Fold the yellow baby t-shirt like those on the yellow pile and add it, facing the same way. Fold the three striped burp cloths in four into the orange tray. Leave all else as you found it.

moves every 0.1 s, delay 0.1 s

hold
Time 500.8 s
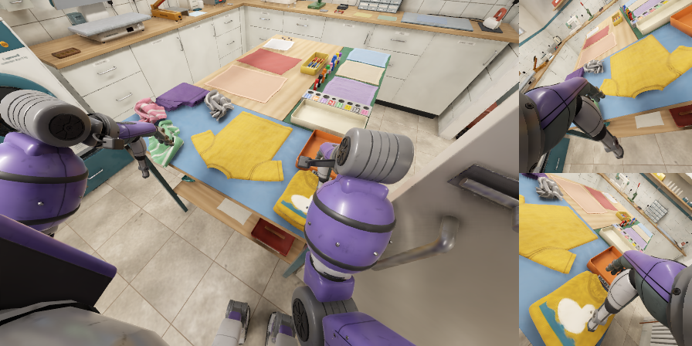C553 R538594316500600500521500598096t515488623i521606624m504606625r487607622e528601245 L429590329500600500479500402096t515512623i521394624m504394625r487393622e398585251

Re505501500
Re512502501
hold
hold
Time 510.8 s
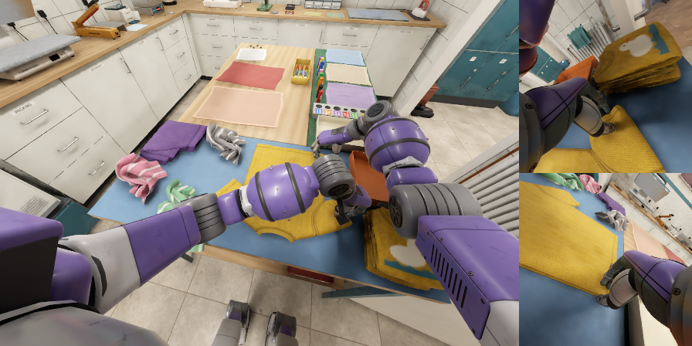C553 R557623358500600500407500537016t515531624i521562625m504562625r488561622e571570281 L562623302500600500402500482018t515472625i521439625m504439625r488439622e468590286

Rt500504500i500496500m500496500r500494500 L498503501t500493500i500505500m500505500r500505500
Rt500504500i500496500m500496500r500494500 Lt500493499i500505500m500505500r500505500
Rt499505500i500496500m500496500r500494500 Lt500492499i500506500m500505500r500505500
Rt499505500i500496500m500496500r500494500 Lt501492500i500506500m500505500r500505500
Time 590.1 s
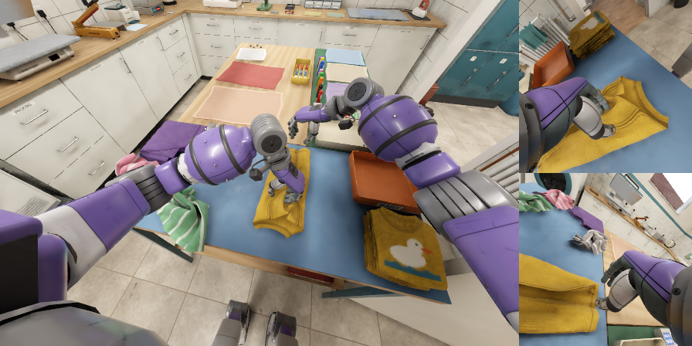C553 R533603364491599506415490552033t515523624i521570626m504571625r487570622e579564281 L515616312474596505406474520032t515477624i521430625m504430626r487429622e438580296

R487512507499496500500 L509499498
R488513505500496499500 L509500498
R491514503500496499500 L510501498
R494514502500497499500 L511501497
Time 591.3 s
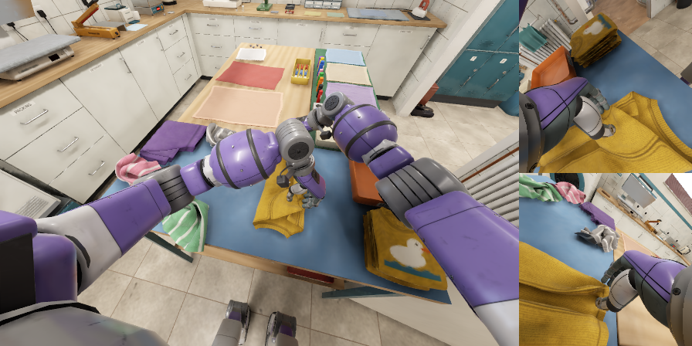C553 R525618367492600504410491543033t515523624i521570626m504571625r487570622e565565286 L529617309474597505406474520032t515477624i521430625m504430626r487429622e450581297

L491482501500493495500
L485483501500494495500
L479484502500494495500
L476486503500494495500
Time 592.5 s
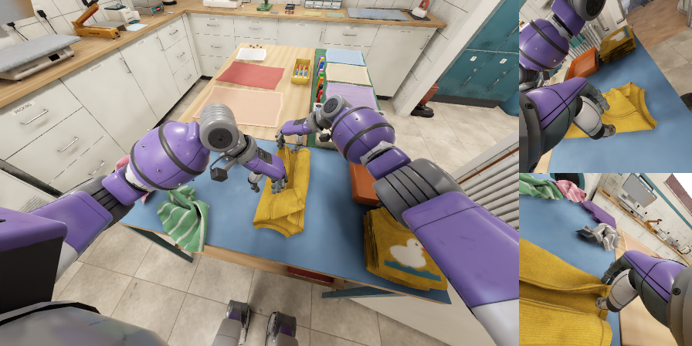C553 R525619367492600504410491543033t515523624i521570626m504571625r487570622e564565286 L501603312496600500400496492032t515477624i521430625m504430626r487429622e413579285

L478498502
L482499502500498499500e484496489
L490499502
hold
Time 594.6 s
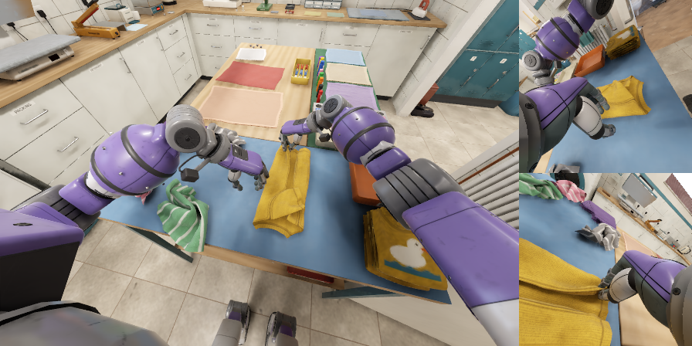C553 R525619367492600504410492543000t515537626i522551626m504551626r488551622e564565286 L492602313499600500401499486032t515477624i521430625m504430626r487429622e406577280

Rt501515495i498492497m500496497
Rt502521492i498488495m501494496
Rt502522492i498487495
hold
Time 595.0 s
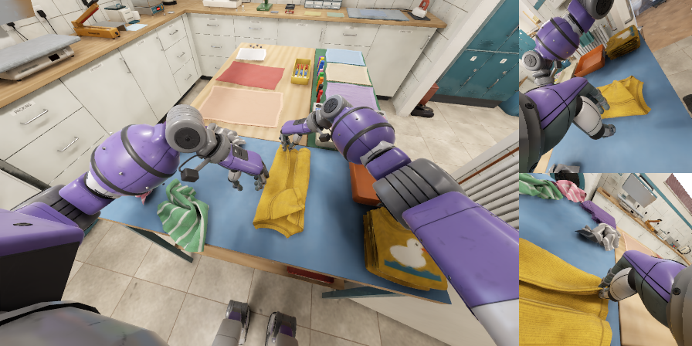C553 R525619367492600504410492543000t514539625i522551626m504550626r488547622e564565286 L492602313499600500401499486032t515477624i521430625m504430626r487429622e406577280

hold
hold
hold
Rt503522492
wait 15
R495495502
R491489503499501499500
R488487504499502498500
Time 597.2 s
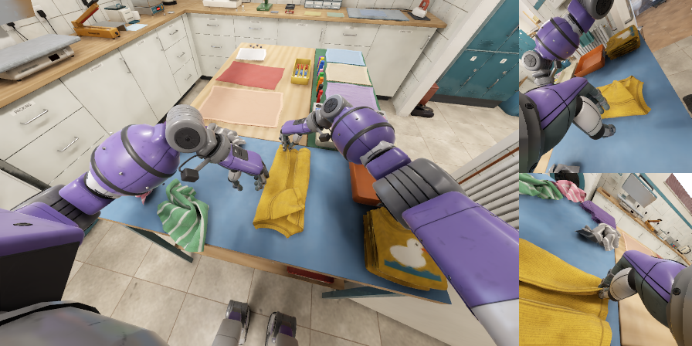C553 R524618368492600504410492544000t514539626i521551626m504550626r488547622e563564287 L492602313499600500401499486032t515477624i521430625m504430626r487429622e406577280

R487489503499502497500
R485491504499502498500
R484492505499502498500
R484496504499502498500
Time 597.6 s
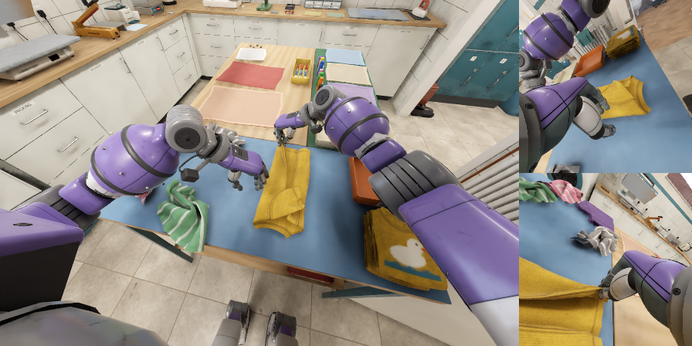C553 R519614369496600503411495546000t514539626i521551626m504550626r488547622e561562288 L492602313499600500401499486032t515477624i521430625m504430626r487429622e406577280

R483498504499501498500
R484501505499501498500
R484504505499502498500e481488507
R487509504e482488506
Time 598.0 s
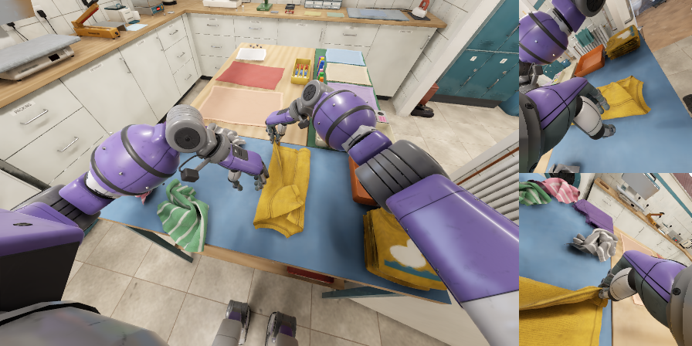C553 R511613371499600501412499548000t514539626i521551626m504550626r488547622e552557291 L492602313499600500401499486032t515477624i521430625m504430626r487429622e406577280

R491511503e483491504
R500505502502500503500e503502499
R509497499504500506500e525511494
R515495497504500508500e533515491
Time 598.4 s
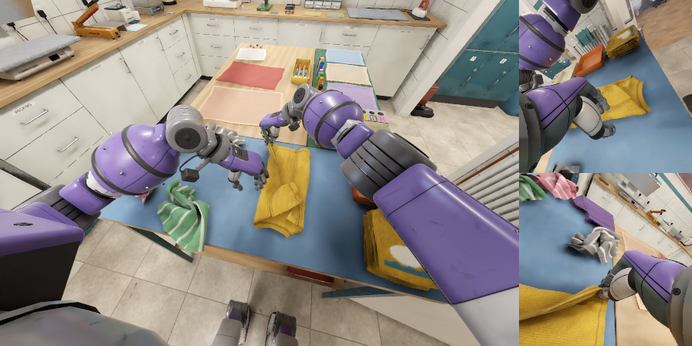C553 R509616372497600502413497549000t514539626i521551626m504550626r488547622e553557291 L492602313500600500401500486032t515477624i521430625m504430626r487429622e406577280

R515496496504499509500e529513490
R514500496504499509500
R515499497505499509500
R515501497505499508500
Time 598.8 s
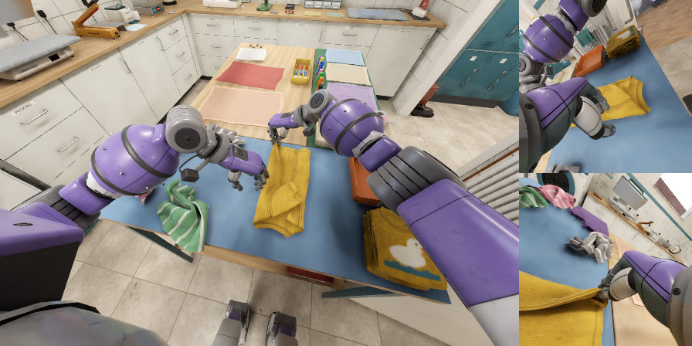C553 R515614371485599508414483548000t514539625i521551626m504550626r488547622e564563287 L492602313500600500401500486032t515477624i521430625m504430626r487429622e406577280

R516503497504499508500
R514504497504499508500
R514507496504499508500
R513508497505499508500
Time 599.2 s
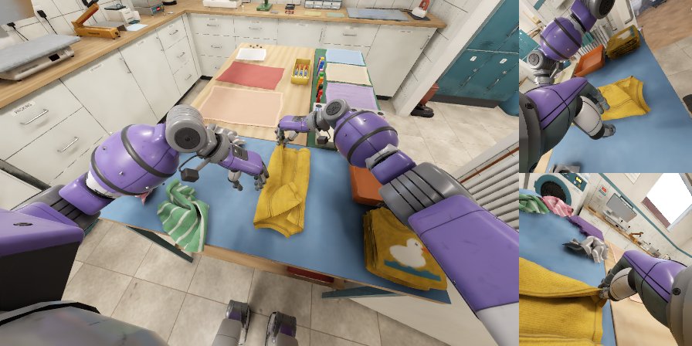C553 R520615370473595514416470545000t514539625i521551626m504550626r488547622e569568283 L492602313500600500401500486032t515477624i521430625m504430626r487429622e406577280

R513509497505500508500
R510511498503500506500
R507512498501500504500
R503507499
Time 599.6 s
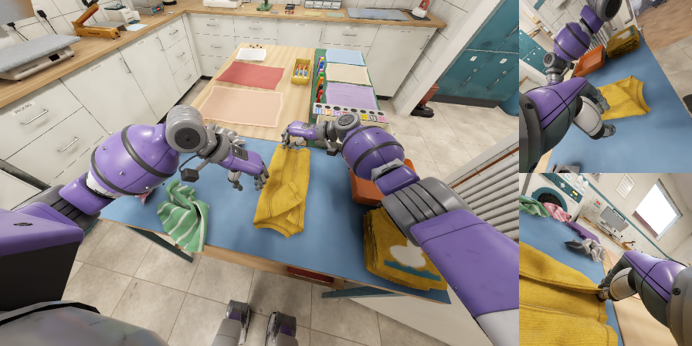C553 R525619369464591519419459543000t514539625i521551626m504550626r488547622e569571281 L492602313499600500401499486032t515477624i521430625m504430626r487429622e406577280

R501503500
hold
R500500500
hold
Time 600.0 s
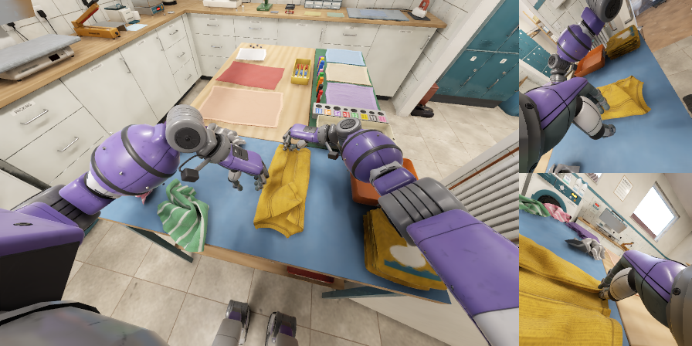C553 R525621369463591519420458542000t514539625i521551626m504550626r488547622e568571281 L492602313499600500401499486032t515477624i521430625m504430626r487429622e406577280

hold
hold
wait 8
R501500500t502518493i499490496m500496498r500502500 L499500505500496499500t500501500i500499500m500499499r500499500
R502499500t502504497i500502499m500506499r499511501 L499499511499493499500
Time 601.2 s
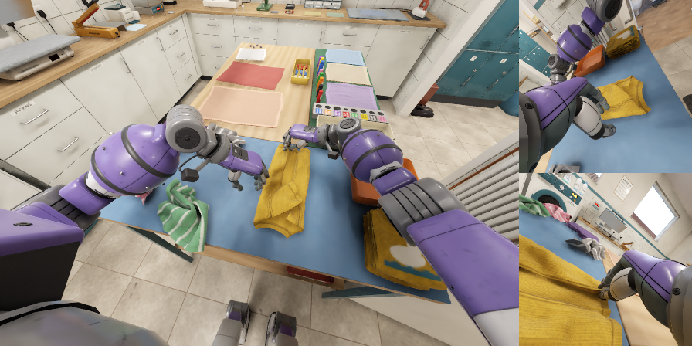C553 R525621369463591519420458543000t514539625i521551626m504550626r488547622e568571281 L492602313500600500401500485032t515477624i521430625m504430626r487429622e406577280

R504498499t501489499i500515501m500516500r499523502 L499499514499492499500m500499500
R506497499t501483499i499515499m500520500r500517500 L500499515499492499500
R509496498t500481500i499519499m500516500 L500498516499491499500
R510493498t500490500i499510499m500508500r501506498 L500498518499491499500
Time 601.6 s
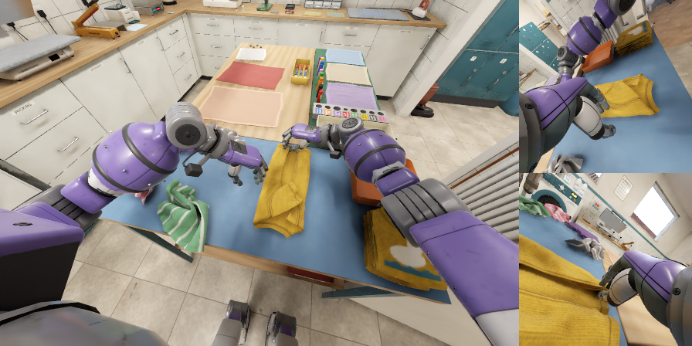C553 R527620368463591519420458543022t515528624i521564626m504567626r487566623e570571280 L492602319501600498404501474034t515478624i521429625m504429625r487428622e407578281

R509493498498505499500i500505500m500502500 L501498519499491498500
R505493499495511499500r500504500 L502499519499492498500
R504493498494513499500 L503499520499492499500
R504492498495513499500 L503499521500491499500
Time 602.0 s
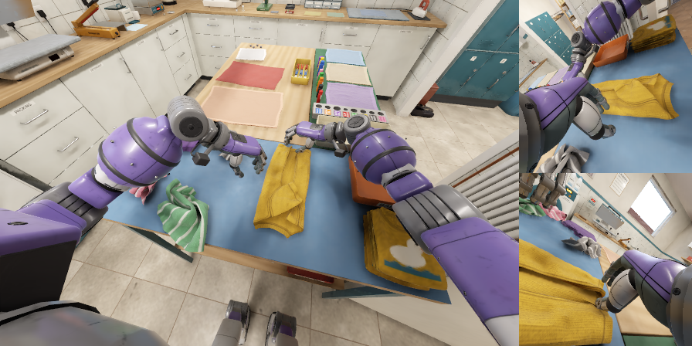C553 R531617368466592519424461552035t515522624i521572625m504571625r488571622e577573276 L492601327504600497408502462034t515478624i521429625m504429625r487428622e410578283

R505492498494514499500 L504499522500491499500
R505492498494514500500e518495492 L505500522499492499500
R506491498495513500500 L507500522499492499500
R507491498494513500500 L508500522499491499500
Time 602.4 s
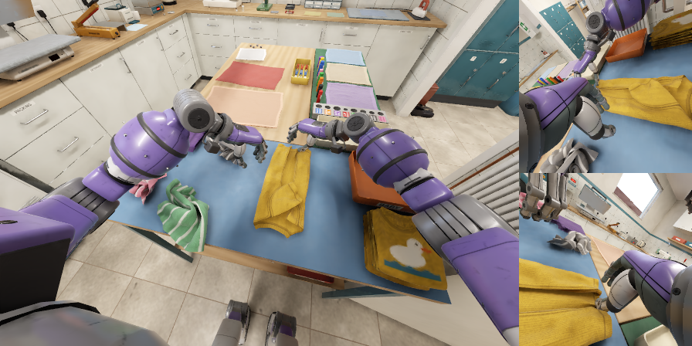C553 R533614367470594518434467567034t515522624i521572625m504571625r487572622e583572273 L494600335506600496412503452034t515478624i521429625m504429625r487428622e413579286

R508491497494513499500 L509500522500491499500
R509492497494513499500 L509501522500492499500
R511493497494514499500 L510502522500492498500
R511495497494514499500 L511502521499491498500
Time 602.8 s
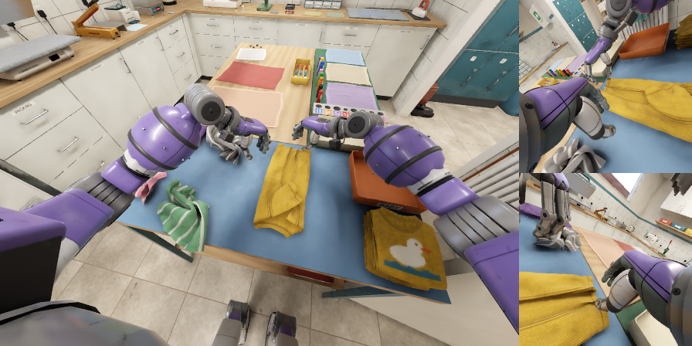C553 R537610366475596515450474583034t515522624i521572625m504571625r487572622e590569271 L498601346508600496420504440034t515478624i521429625m504429625r487428622e421579291

R511497496494514499500 L512503520499491499500
R511499496494513500500 L513503520499491499500
R510502496494513500500 L514504519500492499500
R509505497494513499500 L515505518500492499500
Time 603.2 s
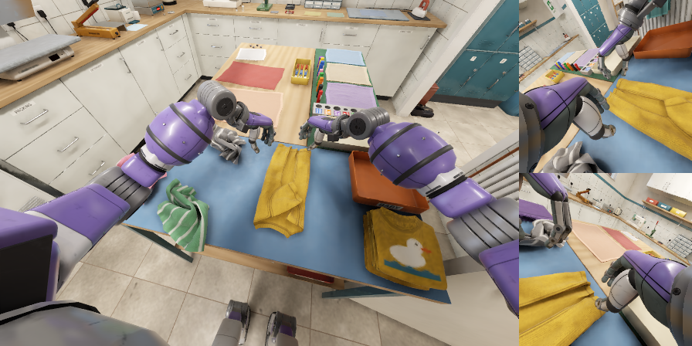C553 R542609364479597511467482593034t515522624i521572625m504571625r487572622e592568269 L503602354511599495429504430034t515478624i521429625m504429625r487428622e429580294

R507507497494513499500 L515506516500491499500
R505508498494514499500 L515506516499491499500
R503509499494513499500 L515507514499492499500
R502509500494511499500 L515508512500492498500
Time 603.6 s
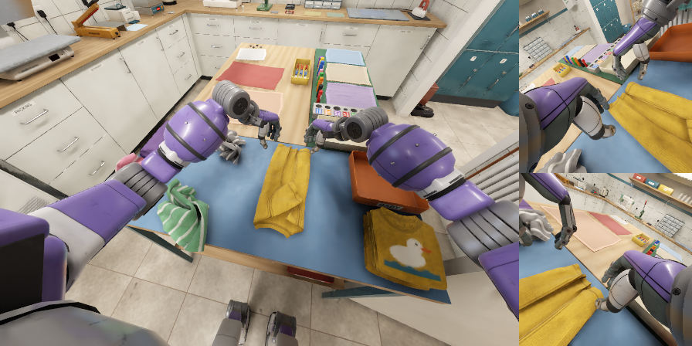C553 R545612363482598507484490598034t515522624i521572625m504571625r487572622e592569269 L509604361512599495437504423034t515478624i521429625m504429625r487428622e435580296

R501508500497507499500 L514509511500491498500
R500507500 L514510509499491499500
R500505499500500500500 L513510508499491499500
L513511506500492499500
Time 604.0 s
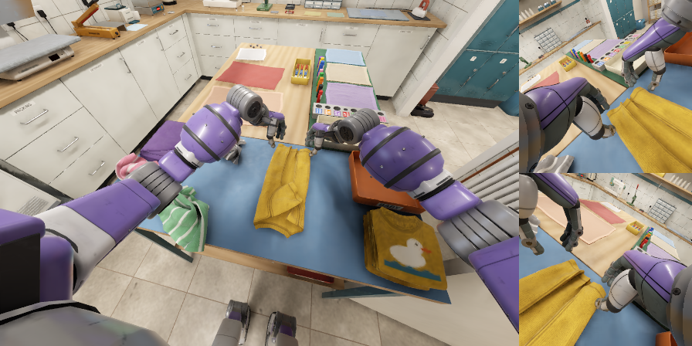C553 R545615363483599504495495600034t515522624i521572625m504571625r487572622e589571269 L516609366515599495448504414034t515478624i521429625m504429625r487428622e445581297

R500500500 L511512503500494499500
L510511502
L508511501500499500500
L507510500500499500500
